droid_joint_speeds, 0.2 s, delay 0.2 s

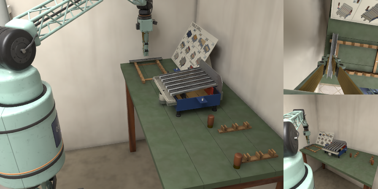R joints -54 76 41 -1 64 52, 663 868 80, 0 -2 -100, 3 -100 2, 11. Torso joints 227. Base. Camera 337 -987 795, 13 86 -49, 99 -17 -3

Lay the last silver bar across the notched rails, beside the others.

[0.00, 0.00, -0.01, 0.00, 0.00, 0.00, 0.94, 0.000, 0.000, 0.000, 0.00]
